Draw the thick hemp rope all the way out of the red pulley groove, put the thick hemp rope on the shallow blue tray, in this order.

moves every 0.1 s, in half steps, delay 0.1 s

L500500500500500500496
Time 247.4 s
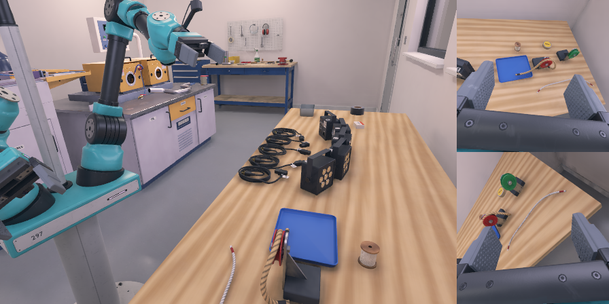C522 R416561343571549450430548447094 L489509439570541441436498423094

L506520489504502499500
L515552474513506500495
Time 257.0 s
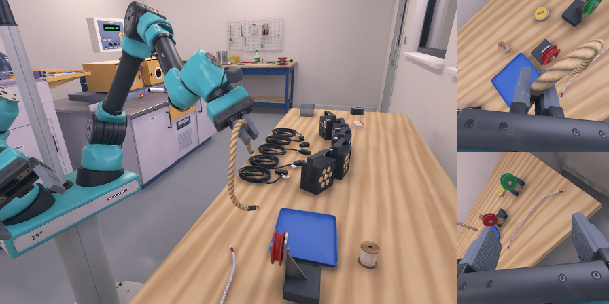C522 R416561343571549449430548447094 L512549389552567448415538463010

hold
hold
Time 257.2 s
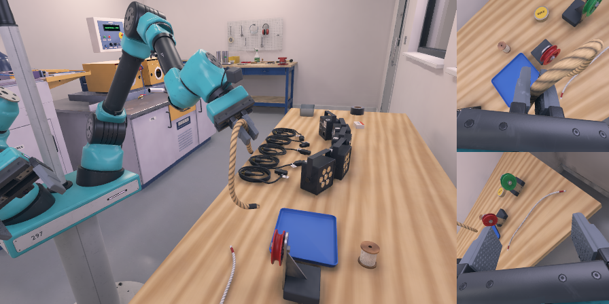C522 R416561343571549449430548447094 L512549389552567448415538463010

hold
hold
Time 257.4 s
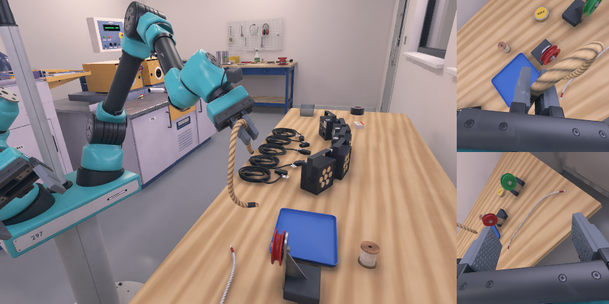C522 R416561343571549449430548447094 L512549389552567448415538463010

hold
hold
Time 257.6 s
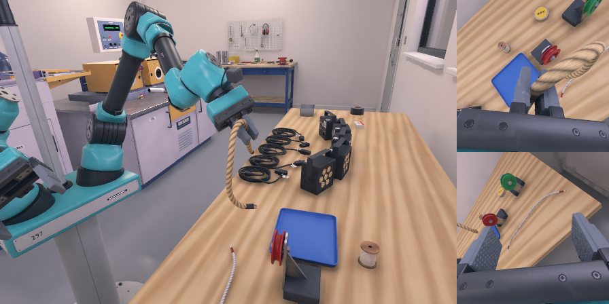C522 R416561343571549449430548447094 L512549389552567448415538463010

hold
hold
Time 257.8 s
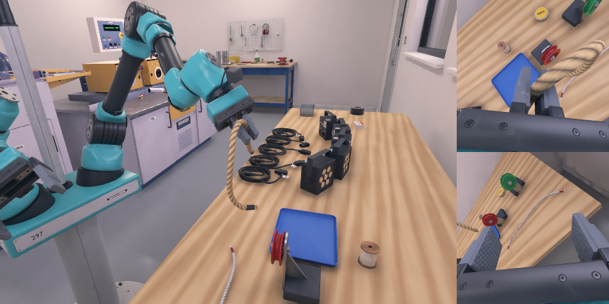C522 R416561343571549449430548447094 L512549389552567448415538463010

hold
hold
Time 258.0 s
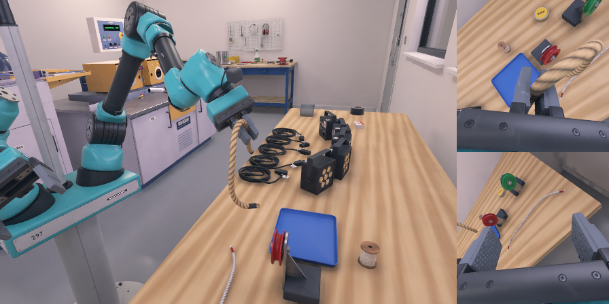C522 R416561343571549449430548447094 L512549389552567448415538463010

hold
hold
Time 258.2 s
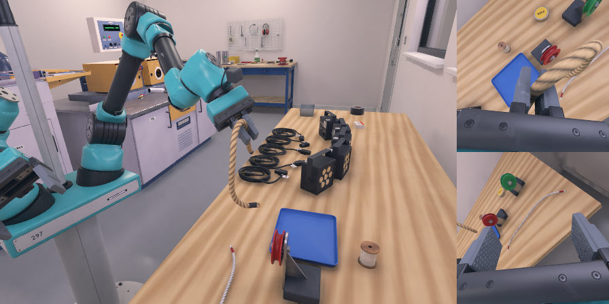C522 R416561343571549449430548447094 L512549389552567448415538463010

hold
hold
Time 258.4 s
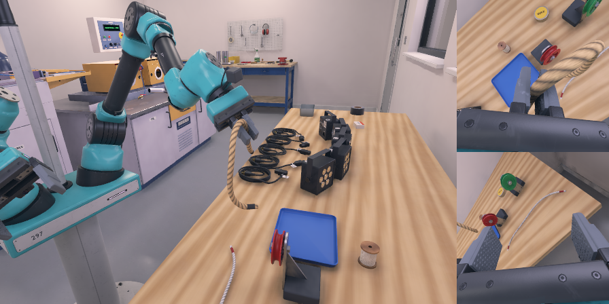C522 R416561343571549449430548447094 L512549389552567448415538463010

L508504507501502498500
L516510514503502497500
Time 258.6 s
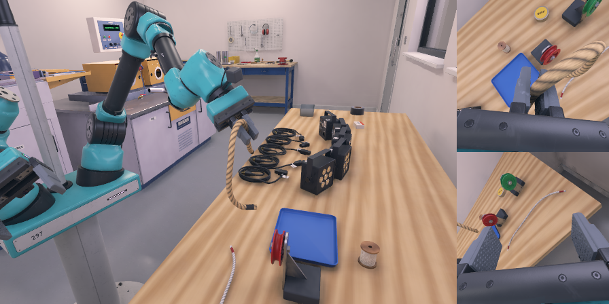C522 R416561343571549449430548447094 L512549389552567448415538463010

L526516524506502494500
L532520530510504491500
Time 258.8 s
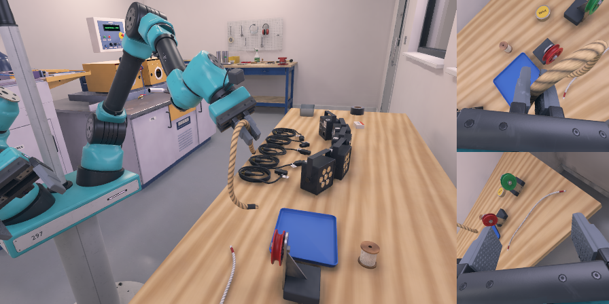C522 R416561343571549450430548447094 L514550390553567448415539464010

L543526542513506487500
L552530547513508486500
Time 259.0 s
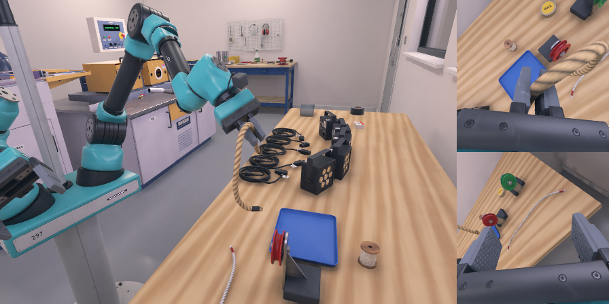C522 R416561343571549450430548447094 L517552394555567450416543467010

L561536557516508484500
L565540562518508483500
